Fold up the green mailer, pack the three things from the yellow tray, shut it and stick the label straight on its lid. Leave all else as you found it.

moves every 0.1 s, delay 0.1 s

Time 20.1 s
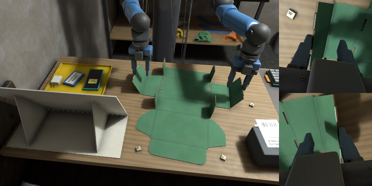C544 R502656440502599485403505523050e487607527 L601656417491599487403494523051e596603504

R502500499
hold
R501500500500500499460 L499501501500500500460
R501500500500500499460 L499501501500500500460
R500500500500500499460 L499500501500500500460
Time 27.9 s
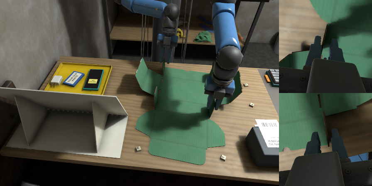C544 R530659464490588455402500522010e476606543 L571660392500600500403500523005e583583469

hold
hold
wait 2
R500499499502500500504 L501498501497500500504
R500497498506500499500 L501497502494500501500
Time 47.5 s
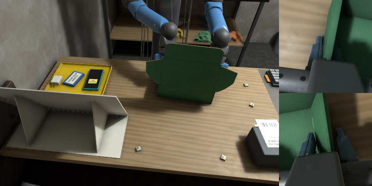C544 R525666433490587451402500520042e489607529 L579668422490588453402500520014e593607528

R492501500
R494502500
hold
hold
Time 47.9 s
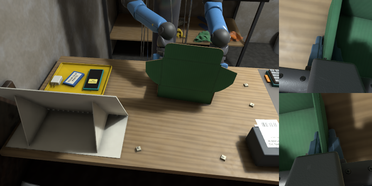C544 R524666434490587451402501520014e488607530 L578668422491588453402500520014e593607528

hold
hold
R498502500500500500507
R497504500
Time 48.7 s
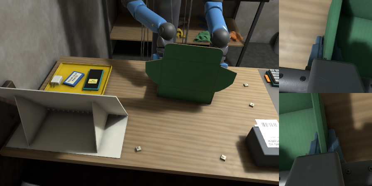C544 R523667434490586450402501521014e488607530 L578668422491588453402500520014e593607528

R497514500501499501507
R497516500
R498517500
R498517500
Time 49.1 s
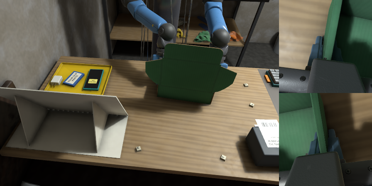C544 R523668434490587451402500521014e488607529 L578668422491588453402500520014e593607528

hold
R497515499
hold
hold
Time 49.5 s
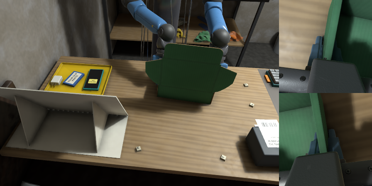C544 R523668434490587452402500520014e489607529 L578668422491588453402500520014e593607528

hold
R501501498500500500500 L501502498500500500500
hold
L501502497
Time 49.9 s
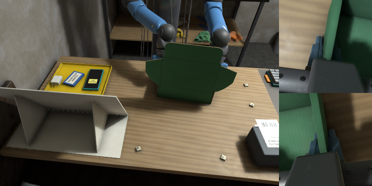C544 R523668434490588453402500521014e489607529 L578668422491588453402500520014e593607528

R500501499
L500502499499500500500
R500500500500500500500 L500500500500500500500
hold
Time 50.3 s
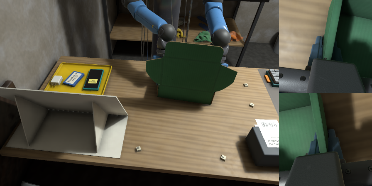C544 R524668434490588453402500520014e489607529 L579668422491588453402500520014e593607528

hold
hold
R500500500500500500540 L500500500500500500526
R500500500500500500540
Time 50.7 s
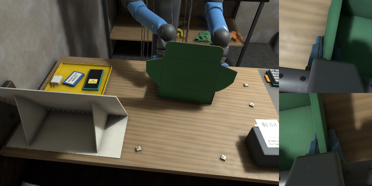C544 R524668433490588453402500521014e489607529 L578668422490588454402500520014e593607528

R500500500500500500540
R500500500500500500540
R500501500500500500540
R500501500500500500540
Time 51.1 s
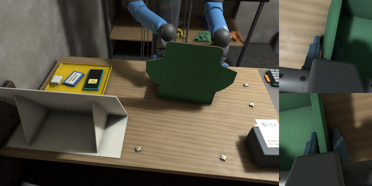C544 R524668434491588454402500521036e489607529 L578668422490588454402500520029e593607527

R500501500499500500537
hold
hold
L500501500499500500500
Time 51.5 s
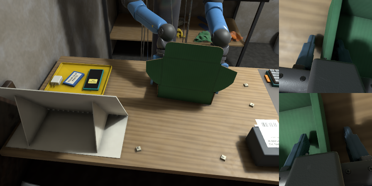C544 R524668433491588453402501521083e489607529 L578668422490588454402500520040e593607527

L500500500
R499499503498500501500 L501495504497500500500
R498496508497500502500 L502489510496501501500
R500483514 L503476515
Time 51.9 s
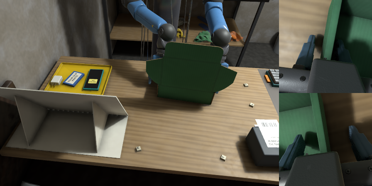C544 R523668434490587452402500521087e488607531 L579667423490587452402500520040e593607531

R503467517 L504464518
R500461518500500500500 L509460518500500500500
R493462517502500499500 L516462515501500499500
R476473512505499499500 L530469507503500499500
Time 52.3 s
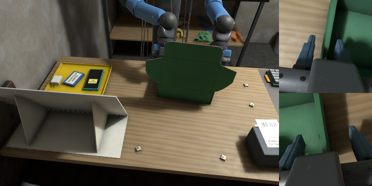C544 R523656441489587451402500521087e485607536 L581654430489586451402500521040e594607538

R458485506507498499500 L543478500504500499500
R447494502509497499500 L551483496504500499500
R443499501511497499500 L552486495504500499500
R442500501512497499500 L544488495504500499500
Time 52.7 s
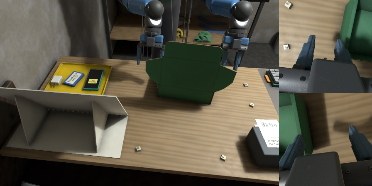C544 R504648444493592462401500517087e483607541 L600642431490589456402500521040e592607533

R441500500512497499500 L533492496
R441501500512497499500 L519496497
R442503501513496499500
R443507500512496499500 L500499500
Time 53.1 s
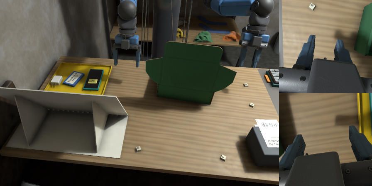C544 R479648445497598479401499512087e485607534 L612639430491590458402500521040e594607528

R444512500511497499500
R447517501510498499500 L500500500
R451521501508498500500
R461519500506499500500
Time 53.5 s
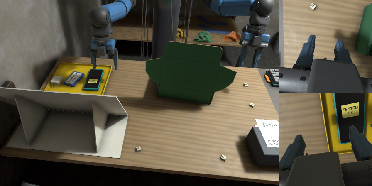C544 R458653445500600493400500507087e482607524 L612639430491590458402500521040e594607528

R471514500505499500500
R483508500
hold
hold
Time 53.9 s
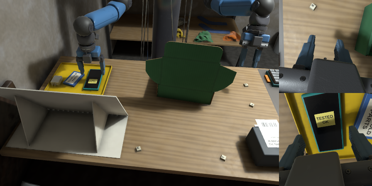C544 R445660445501600500400501505087e477605518 L612639430491590458402500521040e594607528

hold
hold
hold
hold
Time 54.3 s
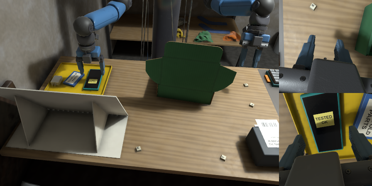C544 R445660445500600500400500505087e477605518 L612639430491590458402500521040e594607528

R500500499
hold
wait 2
R501508500
R501517501
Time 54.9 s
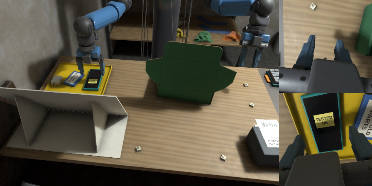C544 R445660444500600500400500505087e477605517 L612639430491590458402500521040e594607528

R501521501
R500519500
R500514500
R500508500
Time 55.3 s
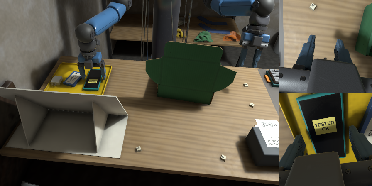C544 R445668444500600500400500505087e478605517 L612639430491590458402500521040e594607528

R500504500
hold
hold
hold
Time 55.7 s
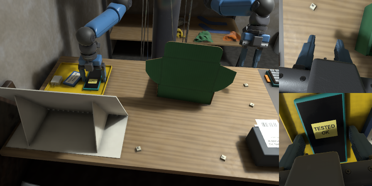C544 R445670444500600500400500505087e477605517 L612639430491590458402500521040e594607528

R500499501500500500495
hold
hold
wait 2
R500500500500500500495
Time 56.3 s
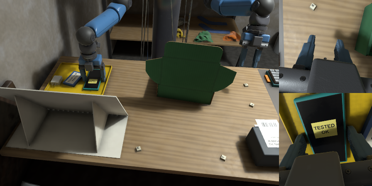C544 R445670445500600500400500505082e478605518 L612639430491590458402500521040e594607528

hold
R500500500500500501495
hold
R501500500500500500495
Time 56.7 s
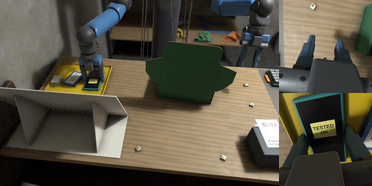C544 R445670445499600500400499505073e478605518 L612639430491590458402500521040e594607528

hold
R501500500500500500495
R500499500
R499497500
R499493500
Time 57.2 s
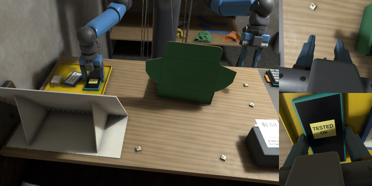C544 R445670445499600500400499505072e478605518 L612639430491590458402500521040e594607528

R499487500
R500481500
R500475500
R500478500
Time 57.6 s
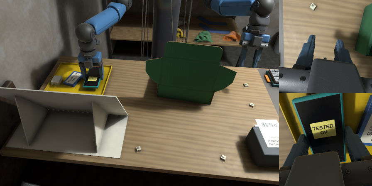C544 R445664444499600500400499505072e478605518 L612639430491590458402500521040e594607528

R500489500
hold
hold
R505490500
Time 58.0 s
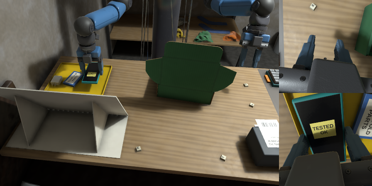C544 R445659444499600500400499505072e478605518 L612639430491590458402500521040e594607528

R512481500500499500500
R525476502500495500500
R538476505500490499500
R548480508500486499500
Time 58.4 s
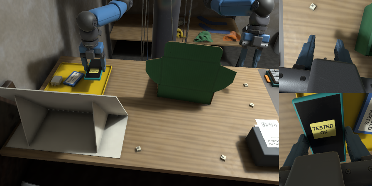C544 R453651445499600500400499500072e480606520 L612639430491590458402500521040e594607528

R553485509500482500500
R556490507501480500500
R557493504501478499500
R557495500500476499500
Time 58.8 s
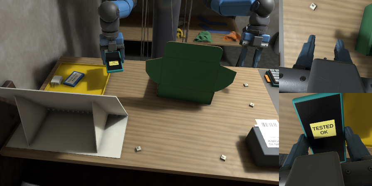C544 R473646448499600500403499477072e484607525 L612639430491590458402500521040e594607528

R557497498500475499500
R557498495500473499500
R557499493500472499500
R556499491500473499500
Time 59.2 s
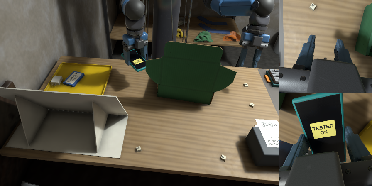C544 R498644448499600500418499442072e487607524 L612639430491590458402500521040e594607528

R555500489500475500500
R554502486500477500500
R553503484500478499500
R551503481500481499500
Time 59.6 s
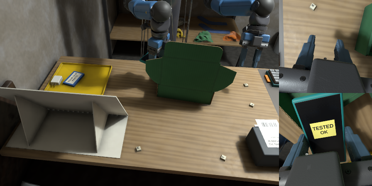C544 R525645443499600500449500414072e495604513 L612639430491590458402500521040e594607528

R549505479500483499500
R546508478499485499500
R540513480499487499500
R527523485500491500500
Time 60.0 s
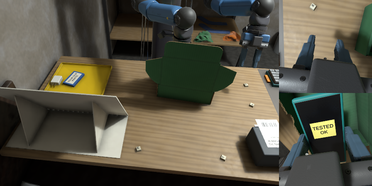C544 R543648435499600500469500405072e504600504 L612639430491590458402500521040e594607528

R514532491500495500500
R504536495
R500534497
R499527498
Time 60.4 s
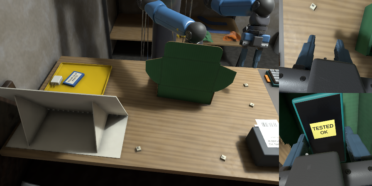C544 R551662431499600500478500402072e509596497 L612639430491590458402500521040e594607528

R499518499
R500510499
R500505500
R500502500
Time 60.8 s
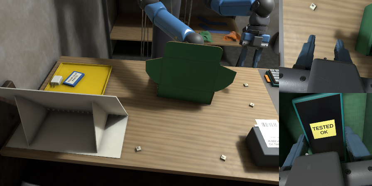C544 R551670430500600500478500402072e509595497 L612639430491590458402500521040e594607528

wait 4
R500499501
hold
hold
hold
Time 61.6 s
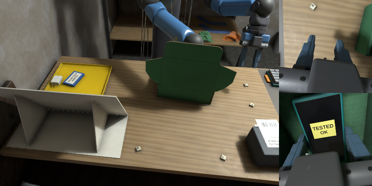C544 R551670430500600500478500402072e509595497 L612639430491590458402500521040e594607528

R499500500500500500516
hold
hold
hold
hold
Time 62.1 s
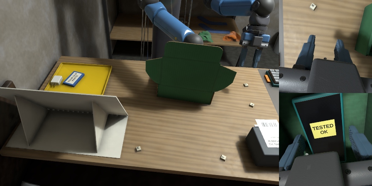C544 R551670430500600500478500402088e509595497 L612639430491590458402500521040e594607528

hold
R500494501
R501485502
R501474502
R500464503
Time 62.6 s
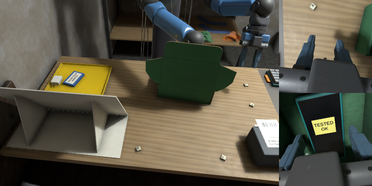C544 R551666431500600500478500402088e509596497 L612639430491590458402500521040e594607528

R495459505500501500500
R487461507500503500500
R473469511500507500500
R458481515501511500500
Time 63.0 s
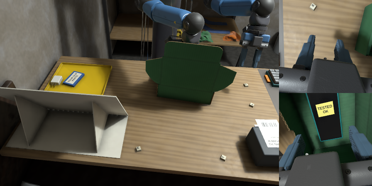C544 R545648434500600499473499404088e504599503 L612639430491590458402500521040e594607528

R448491518501515500500
R444495518500518500500
R443497517499520500500
R443498515498522500500
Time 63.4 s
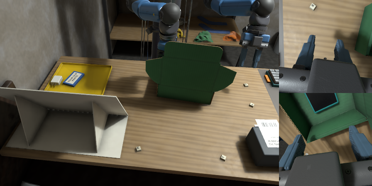C544 R525645440501600499453499412088e496603511 L612639430491590458402500521040e594607528

R442498514498525500500
R442499513498526500500
R442500511499527500500
R442500509499528500500
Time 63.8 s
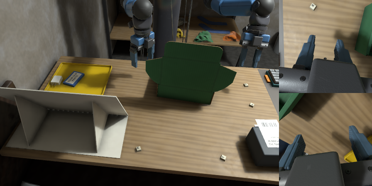C544 R497644446501600496421498439088e486607525 L612639430491590458402500521040e594607528

R442499508500528500500
R441500506501528500500
R441501503501527500500
R441502501502527500500
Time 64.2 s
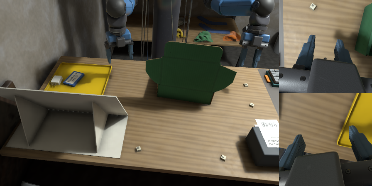C544 R472644449500600496403499476088e484607527 L612639430491590458402500521040e594607528

R442504500503526500500
R443508500503524500500
R444512498502521501500
R447516497501518501500
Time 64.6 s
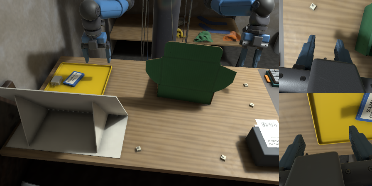C544 R450646448500600499400501508088e480606522 L612639430491590458402500521040e594607528

R449521496501515501500
R451525496500513501500
R458523496500510500500
R467518497500508500500
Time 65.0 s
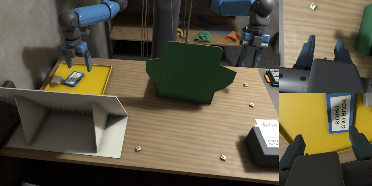C544 R427656446501600501405500531088e470603513 L612639430491590458402500521040e594607528

R479512498500505501500
R491505499
hold
hold
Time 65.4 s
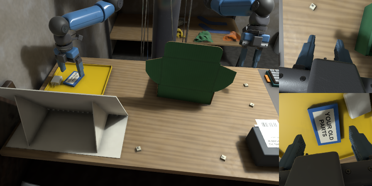C544 R421659446500600501406500535088e468602510 L612639430491590458402500521040e594607528

hold
R500509500499500500490
R499518500
R499521500
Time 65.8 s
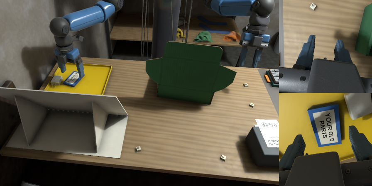C544 R421662446500600500406500535088e468602511 L612639430491590458402500521040e594607528

R500519500
R500514500
R500508500
R500503500
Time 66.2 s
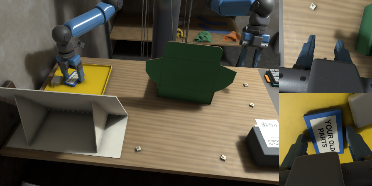C544 R421670446500600500406500535078e467602510 L612639430491590458402500521040e594607528

hold
hold
R500500500500501500497
hold
hold
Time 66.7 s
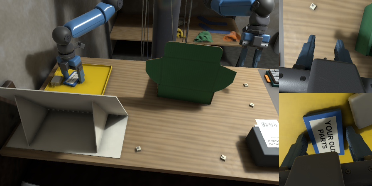C544 R421670446500600500407500536078e467602510 L612639430491590458402500521040e594607528

hold
hold
R500499500500500500497
hold
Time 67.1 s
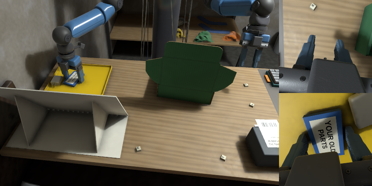C544 R421670446500600500407500536072e467602510 L612639430491590458402500521040e594607528

R500500500500500500497
hold
R500500501500500500497
hold
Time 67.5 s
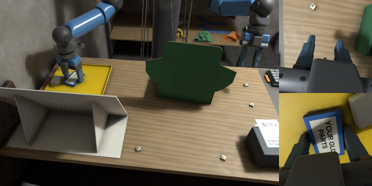C544 R421670446500600500407500536066e467602510 L612639430491590458402500521040e594607528

R500500500500500500497
hold
R500499500500500500497
hold
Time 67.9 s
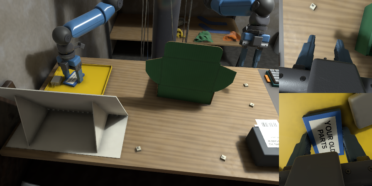C544 R421670446500600500407500536060e467602510 L612639430491590458402500521040e594607528

R500500500500500500497
hold
R500499500500500500497
hold
R499498500
R499493501
R499487501
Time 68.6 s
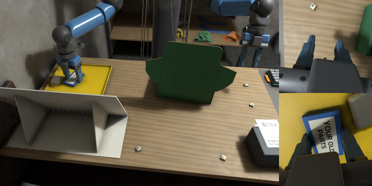C544 R421669446500600500407500536059e467602510 L612639430491590458402500521040e594607528

R500482501
R500476500
R500479500
R500490500500500500497
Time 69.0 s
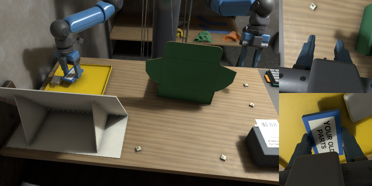C544 R421661446500600500407500536059e468602511 L612639430491590458402500521040e594607528

R500498500
hold
hold
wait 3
R505490499
